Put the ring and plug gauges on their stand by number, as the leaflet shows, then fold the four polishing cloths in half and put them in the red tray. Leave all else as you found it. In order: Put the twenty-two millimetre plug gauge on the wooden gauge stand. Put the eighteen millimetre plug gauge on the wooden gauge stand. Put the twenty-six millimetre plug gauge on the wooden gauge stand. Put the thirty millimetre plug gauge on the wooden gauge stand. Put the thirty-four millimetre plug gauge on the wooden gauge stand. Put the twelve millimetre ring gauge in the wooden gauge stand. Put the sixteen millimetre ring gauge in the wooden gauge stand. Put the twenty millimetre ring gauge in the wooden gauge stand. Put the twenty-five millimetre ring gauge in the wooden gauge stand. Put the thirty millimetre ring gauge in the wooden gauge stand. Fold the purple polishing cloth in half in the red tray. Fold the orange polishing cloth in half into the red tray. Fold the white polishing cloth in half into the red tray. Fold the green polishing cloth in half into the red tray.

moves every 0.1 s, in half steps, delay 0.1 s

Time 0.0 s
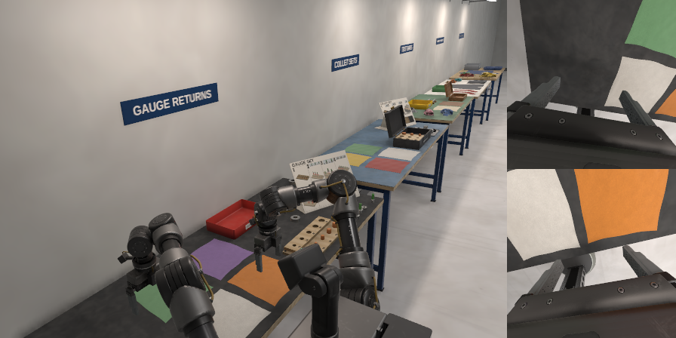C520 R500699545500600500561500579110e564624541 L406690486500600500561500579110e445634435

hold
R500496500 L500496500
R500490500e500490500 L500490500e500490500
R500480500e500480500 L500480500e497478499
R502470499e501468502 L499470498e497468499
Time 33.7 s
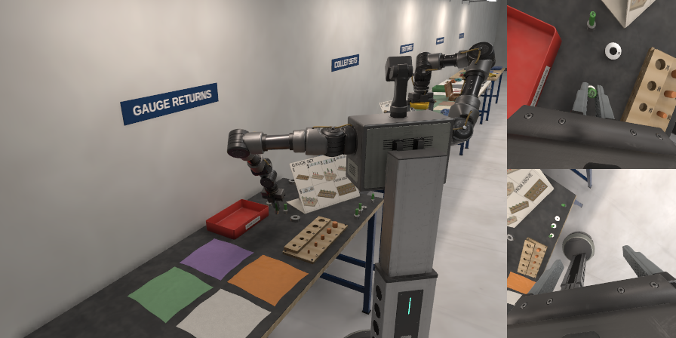C520 R701610719500600500599500514110e742534672 L517712686519591537590500456015e476604624

R498500501 L529498537500510500500 B500500522
L529498537500510500500 B500500523
R500500500 L530498534500508500500 B500500524
R498500501500498500500 L529500537503508501500 B500500524
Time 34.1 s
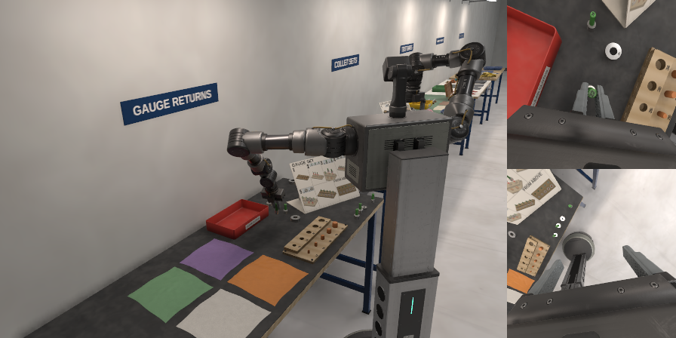C520 R694610723500600500598500520110e738534677 L517712686519591537590500456015e477604625

L528500539503510501500e513494554 B499500524
L530500539500510500500 B499500525
R499500498 L533496539500510500500 B500500525
L532498538500510500500 B500500525
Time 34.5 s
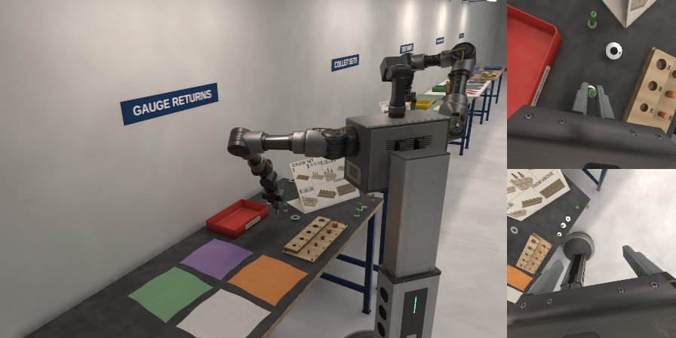C520 R684610727500600500596500527110e731534684 L517712686518591538590500456015e478603624

L532498542500510500500 B500500525
L532500542500510500500 B500500526
R498498501 L532498542500510500500 B500500526
L533500539500510500500e519498551 B500500525
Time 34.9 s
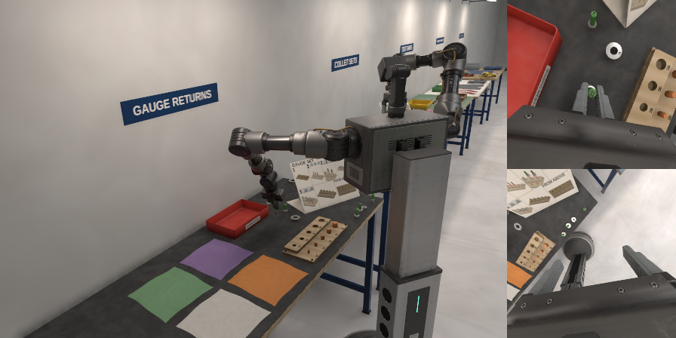C520 R674610730500600500594500535110e724534691 L516712685518591538590500456015e479603623

R500500500 L534498541500510500500e520496555 B500500525
L535498543500510500500e521496552 B500500526
L533498544500510500500e520498550 B500500527
R500498500 L532498542500510500500 B500500527
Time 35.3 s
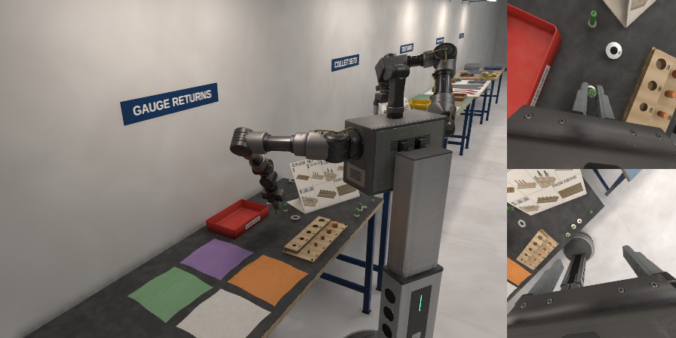C520 R664610733500600500591500541110e717535698 L517712685518591538590500456015e481603623

L534500541500512500500 B499500526
R499500498 L535500543500512500500 B499500526
L535498543502510499500 B500500526
L535498543500510500500 B500500527
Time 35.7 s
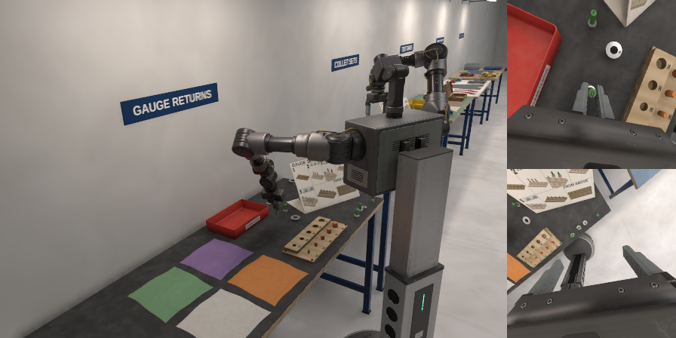C520 R653610734500600500588500548110e709534704 L516712685518591537590500456015e483603621

L533500544500510500500e523500551 B500500526
L535498543500510500500 B500500526
L535498543500510500500 B500500526
L535498543500512500500 B500500526
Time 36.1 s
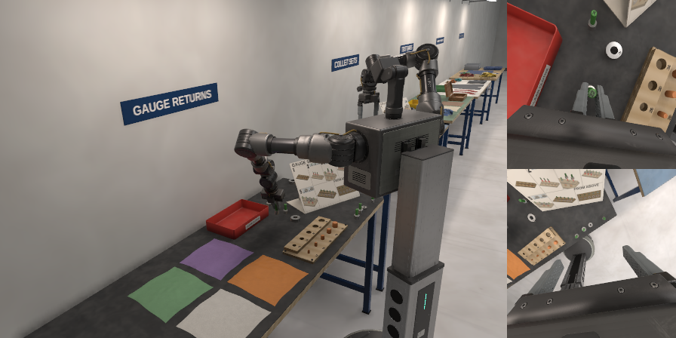C520 R641610735500600500583500556110e698535710 L516712685518591538590500456015e487604618

L534500541500512500500 B500500526
L532498542501510502500 B500500526
L533498544502510499500e525500546 B500500525
R503500501 L535500543500510500500 B500500524
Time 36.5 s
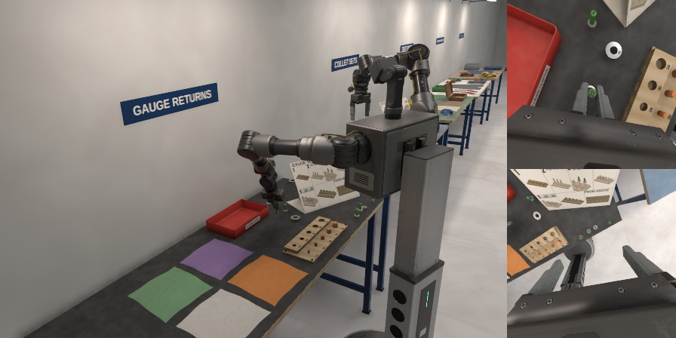C520 R630610735500600500578500562110e689534714 L516712686518591538590500456015e490605616

L534500541500510500500 B500500524
L533500539500510500500 B499500525
L530498539500510500500 B499500525
L532498538500510500500 B500500524
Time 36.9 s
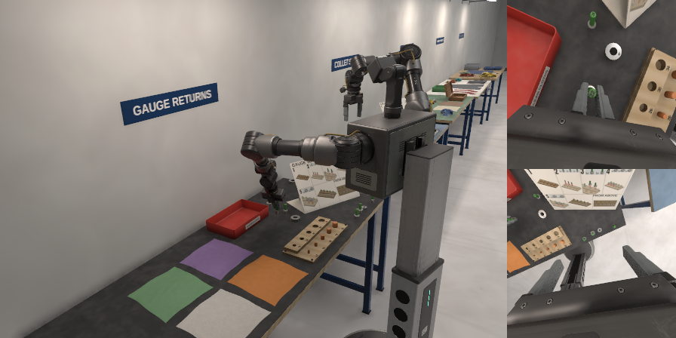C520 R622610735500600500574500567110e683534717 L517712686519591537590500456015e493605615

R501498497 L531498540501510502500 B500500523
L531500540501510502500 B500500523
R503500501 L533500539500510500500e526500539 B500500523
R504500500 L530498539500508500500 B500500522
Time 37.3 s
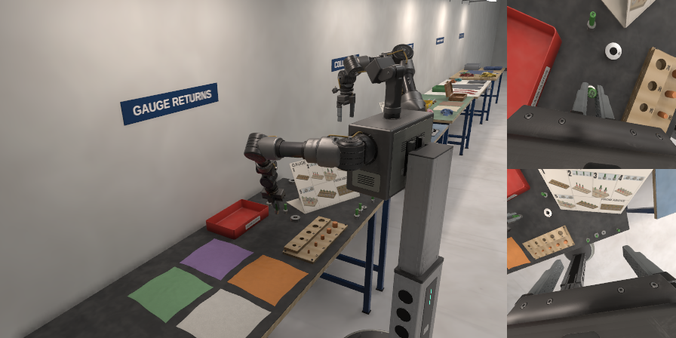C520 R613610733500600500570500572110e675534720 L517712686518591537589500455015e496607613

L529498537500508500500 B500500522
L530498534500508500500 B500500522
R502500499 L528500535502510499500 B500500521
R503500501500502500500 L527500536502510499500 B500500520
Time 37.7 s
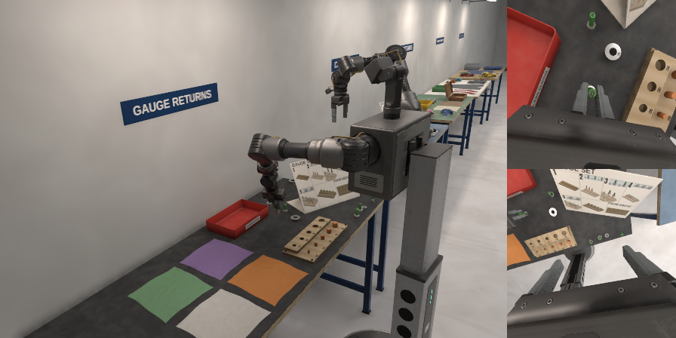C520 R604610732500600500565500576110e667534723 L517712686518591537590500456015e500607612

L527498536500508500500 B500500520
R503500501 L528498535500508500500 B500500519
R504500500 L528498533500508500500 B500500519
L527500531500508500500e525500532 B500500518
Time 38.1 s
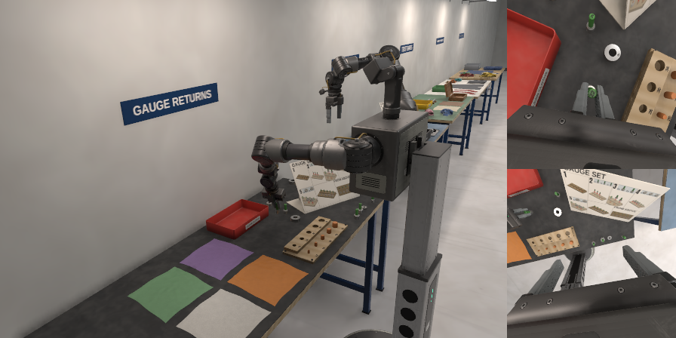C520 R597610730500600500561500579110e660535724 L518712687519591538589500455015e504609611

R502498499 L523498529500506500500 B500500518
R502498499 L523498529501506502500 B500500517
R503500501 L523498529500508500500 B500500516
R504500500500502500500 L523500529500508500500 B500500515
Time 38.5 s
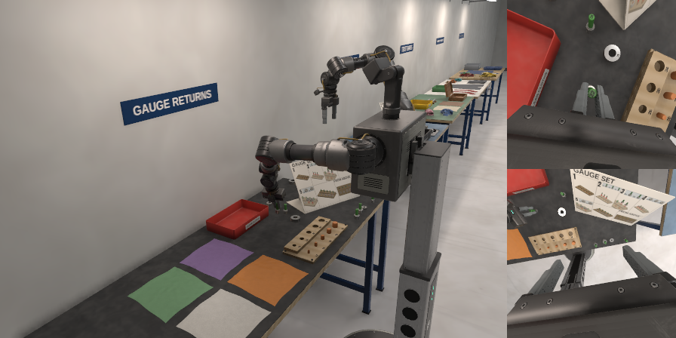C520 R590610728500600500557500582110e654535725 L518712687519591538589500455015e508610611

L522500527500506500500 B500500515
R503500501 L521500525500506500500 B500500515
R503500501 L519498524500506500500 B500500514
R504500500 L518498522500506500500 B500500513
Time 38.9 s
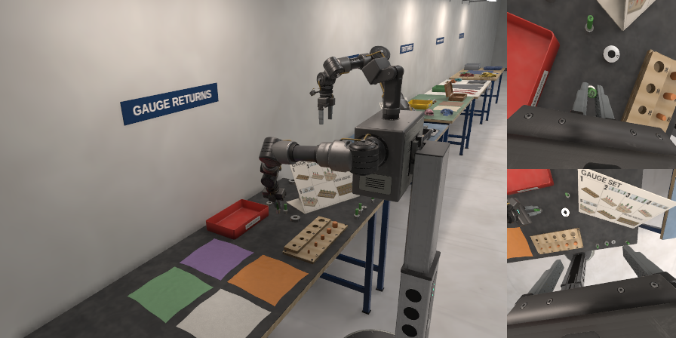C520 R585610726500600500554500584110e648535726 L518712688519591537589500454015e511611610

L518498522501506502500 B500500512
R504500500 L520500522501506502500 B500500511
L519500520500504500500 B500500511
R504498503500502500500 L516500519500504500500 B500500510
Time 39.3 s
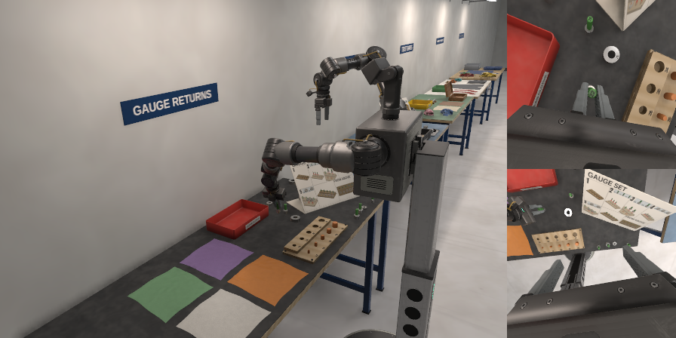C520 R581610724500600500551500586110e644535727 L519712689519591537588501453015e514612610

R503498501 L512498516500504500500 B500500509
R504500500 L514500515500504500500 B500500508
L512500514500504500500 B500500508
R503500501 L513500513500504500500 B500500507
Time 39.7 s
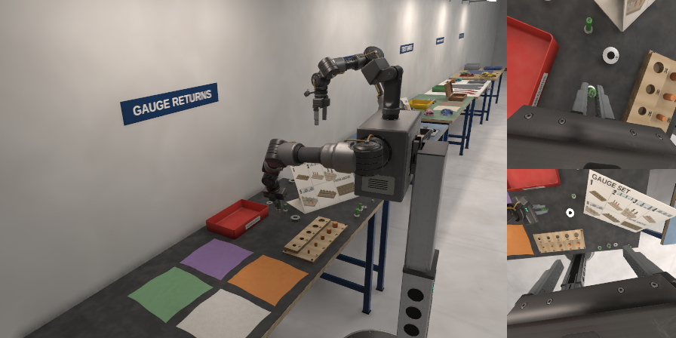C520 R578610723500600500549500587110e641535728 L519712689519591537588500453015e518614611

R503498501 L510498511 B500500506
R504500500500502500500 L510498511500502500500 B499500505
R504500500 L507498510500504500500 B500500505
L509498509 B500500504
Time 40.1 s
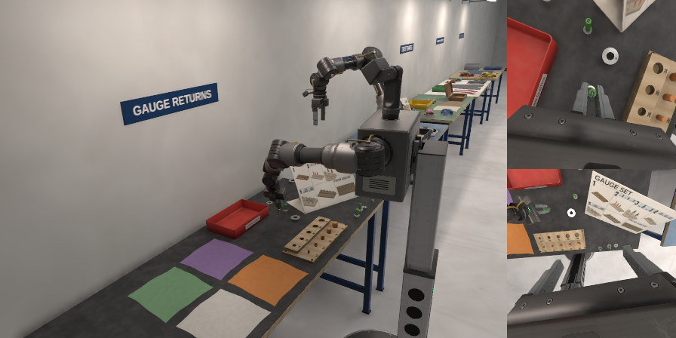C520 R577610722500600500548500588110e640535728 L520712690519591537588500453015e519614611

R504498503 L505498506 B500500503
R504500503 L505500506
R505500502 L505500506500502500500
R504500500 B500500500
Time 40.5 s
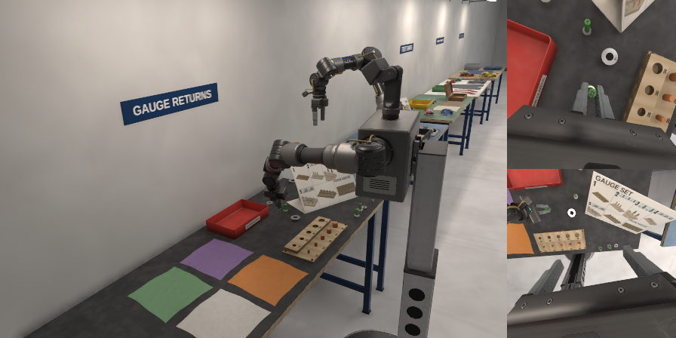C520 R576610722500600500547500588110e639535728 L520712690520591537588500453015e520614611

R504500500500502500500 L502498504
R503498501 L502498504
hold
hold
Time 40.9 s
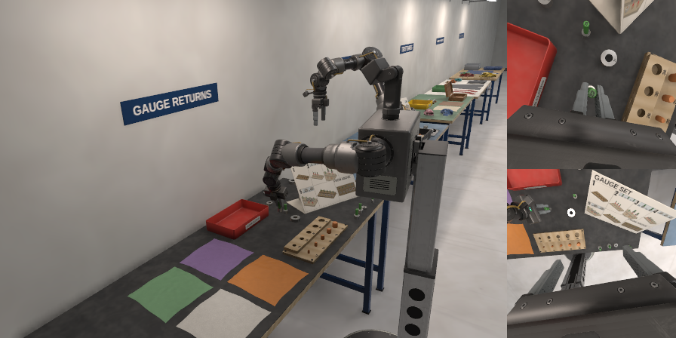C520 R577610722500600500548500588110e640536728 L521712691520591536588500452015e521615612

hold
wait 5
L504500489
L511500477500498500500
L518498460e464496460
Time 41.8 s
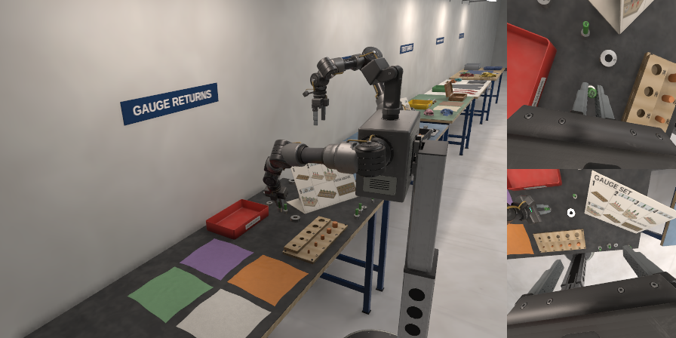C520 R577610722500600500548500588110e640535728 L522712691520591536588500452015e521615612

L525498443500496500500
L532498426500496500500
L539498416502496499500
L542498410501494497500e456486430
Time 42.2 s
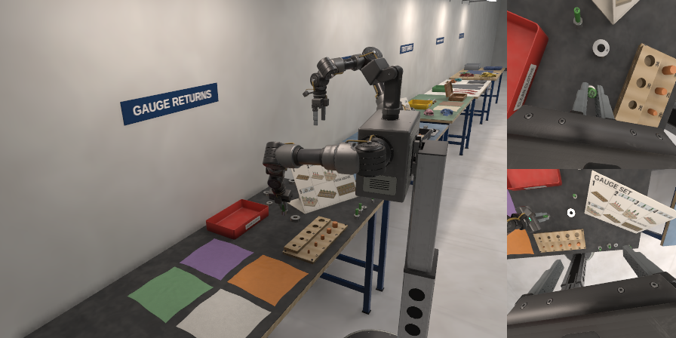C520 R577610722500600500548500588110e640536728 L526712680518591537589501454015e512613601

L542500410499494498500
L542500410499496498500
L543502412499496498500
L538506419500494500500e480506452
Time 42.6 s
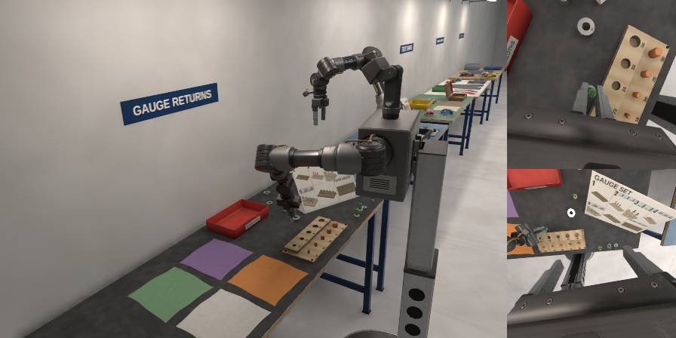C520 R577610722500600500548500588110e640535728 L535711661517591538591500458015e504611587

L533514428500496500500e484508459
L527526451e495526476
L519538475e499544480
L511536490e502544486
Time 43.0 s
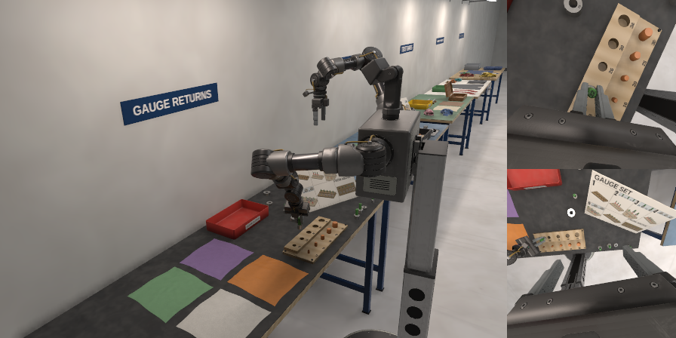C520 R577610722500600500548500588110e640536728 L542714646516590539592500461015e501614579

L504526496e503538487
L503514496
hold
hold
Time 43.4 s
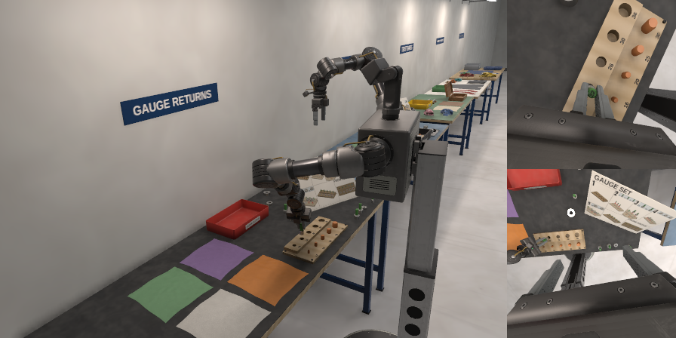C520 R577610722500600500548500588110e640536728 L544720645517591539592500461015e501622576

hold
L501498502
hold
hold
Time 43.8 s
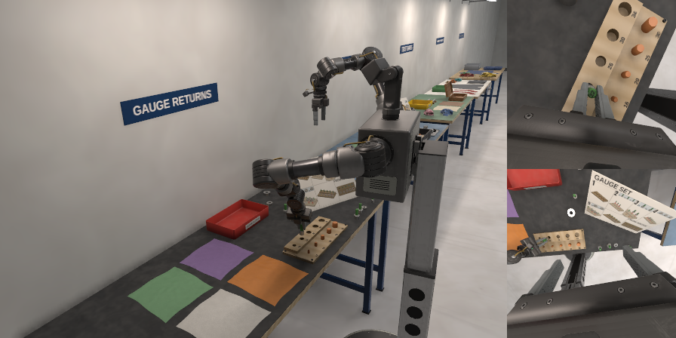C520 R577610722500600500548500588110e640536728 L544720645517591539592500461015e501622576

hold
L500506500500498500500
L500512500
L501520502
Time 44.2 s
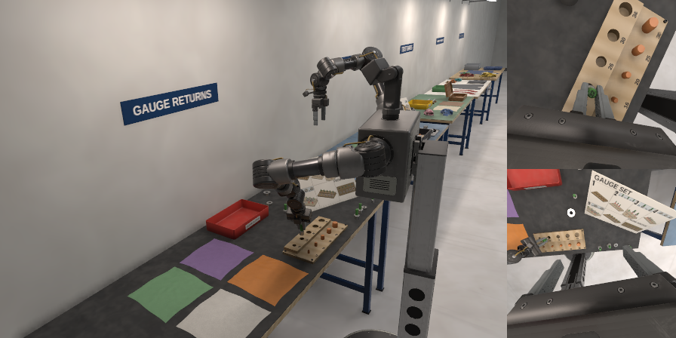C520 R577610722500600500548500588110e640536728 L544721645516591539592500461015e502622576

L499522503
L499520503
L499514503
hold
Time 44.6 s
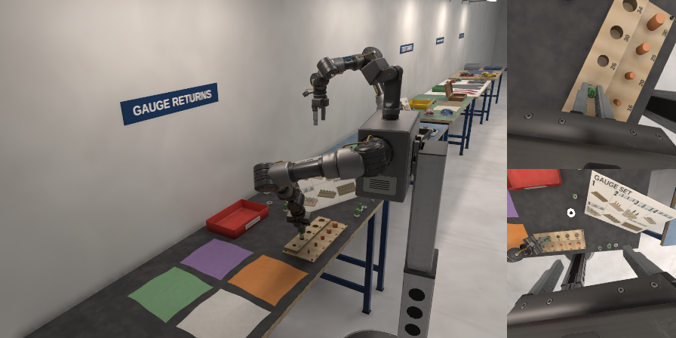C520 R577610722500600500548500588110e640536728 L544725646516591539592500461015e502626576

L502502499
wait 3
L499500498
L501502497
L501502497
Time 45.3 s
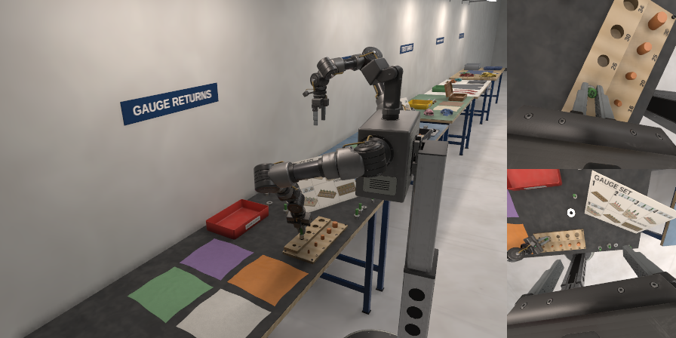C520 R577610722500600500548500588110e640536728 L544726646516591539592500461015e503626577

L501502497
hold
hold
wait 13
L500500500502502499500
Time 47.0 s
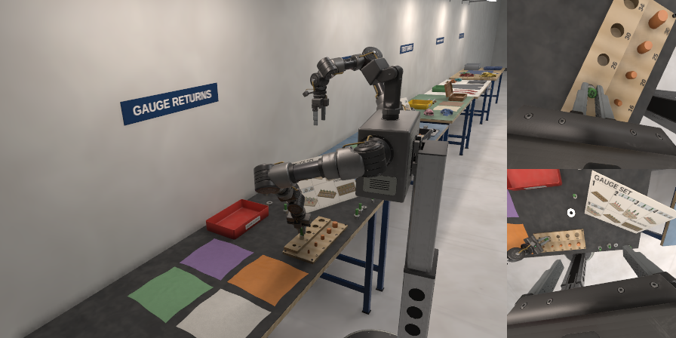C520 R577610722500600500548500588110e640536728 L544727645516591539592500461015e503627576

L501502502
hold
L500504500
L500506500
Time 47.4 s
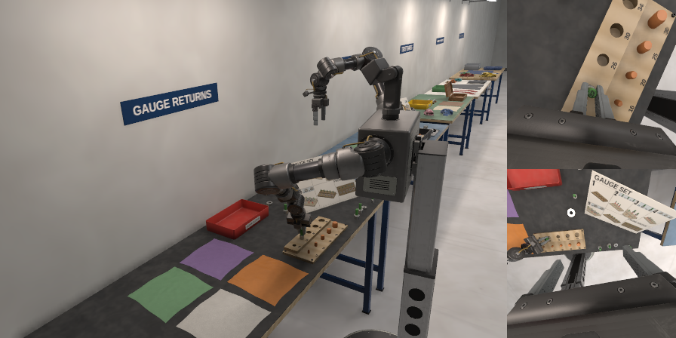C520 R577610722500600500548500588110e640536728 L544727645517590540592500460015e503627576

L500506500
hold
hold
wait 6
L500504500497500499500
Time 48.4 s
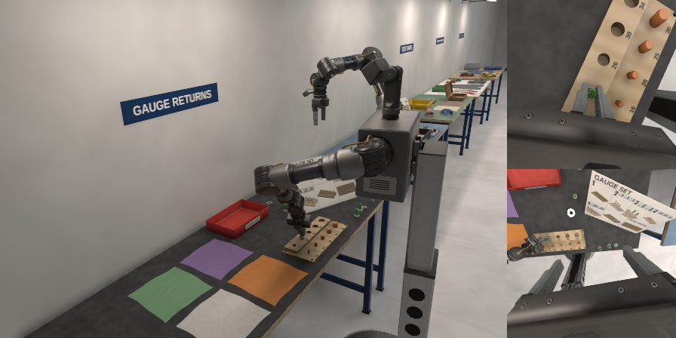C520 R577610722500600500548500588110e640536728 L544728646517590540592500461015e503628576

L499506498
L502508499
L500508500500498500500
L500508500
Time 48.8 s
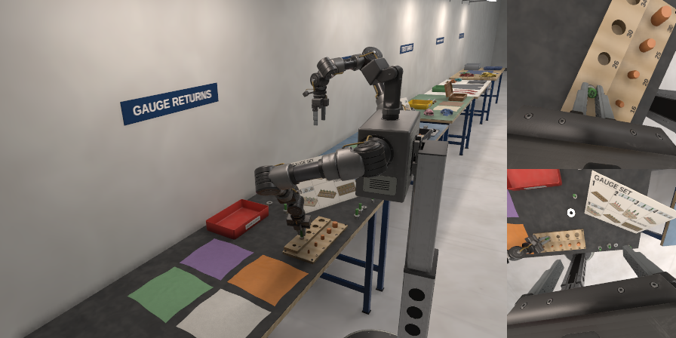C520 R577610722500600500548500588110e640536728 L544729646517591539592499461015e503629577

L499508498
L501508497
L502508499
hold
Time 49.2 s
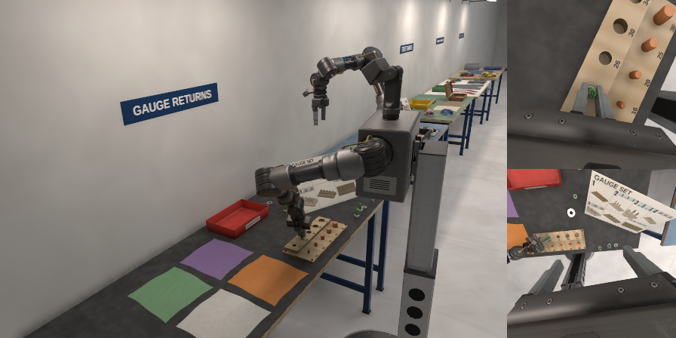C520 R577610722500600500548500588110e640536728 L544730645517590539592500461015e504630576

hold
hold
hold
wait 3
L500506500500502500500e502496508
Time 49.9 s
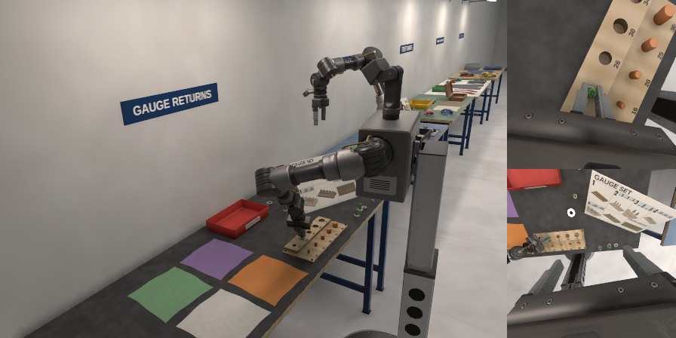C520 R577610722500600500548500588110e640536728 L544730645517591539592500461015e504630576

Le501496506
L500504500
L500502500
hold
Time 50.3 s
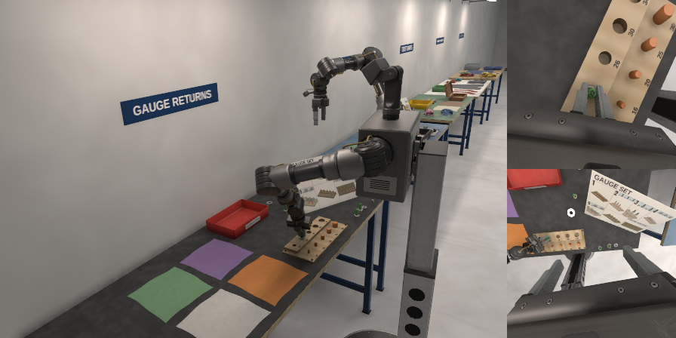C520 R577610722500600500548500588110e640536728 L544730645517590539592500461015e504629577

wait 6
L500500500
L500498500
L500496500
hold
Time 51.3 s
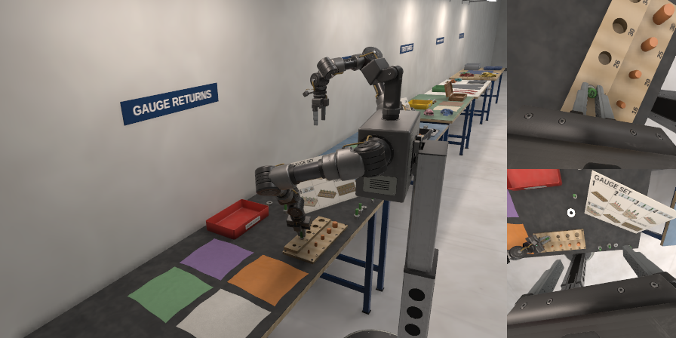C520 R577610722500600500548500588110e640536728 L544730645517591539592500461015e504629577

L500496500
hold
hold
hold
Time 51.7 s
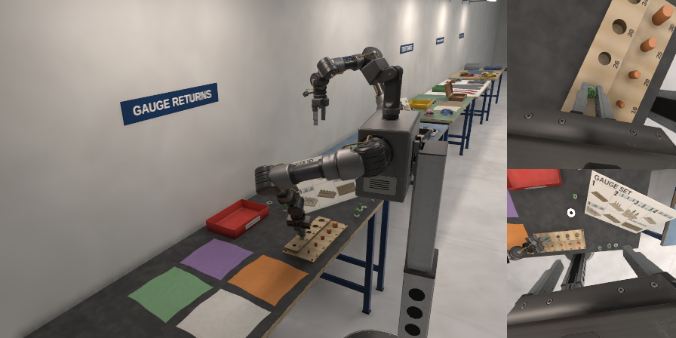C520 R577610722500600500548500588110e640536728 L544730646517591539592500461015e504629577

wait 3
L501502497
L501506497
L500508500
L500508500
L500510500
